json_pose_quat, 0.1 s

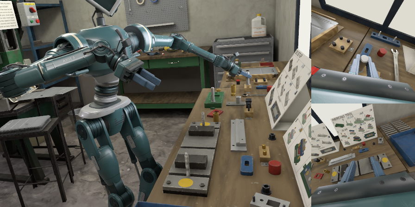R 496 -239 294, 79 24 -56, 27 -96 -3, 44. L 475 727 85, 71 47 -53, 55 -84 -1, 19. Base. Camera 1034 -907 502, -60 74 -31, 79 60 -12
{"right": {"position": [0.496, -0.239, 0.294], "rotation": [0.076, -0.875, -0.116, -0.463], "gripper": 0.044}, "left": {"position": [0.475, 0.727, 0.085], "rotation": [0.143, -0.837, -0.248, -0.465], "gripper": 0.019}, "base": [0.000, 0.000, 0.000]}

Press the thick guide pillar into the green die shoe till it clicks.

{"right": {"position": [0.496, -0.240, 0.294]}, "left": {"position": [0.475, 0.721, 0.110], "rotation": [0.141, -0.837, -0.249, -0.467], "gripper": 0.000}}
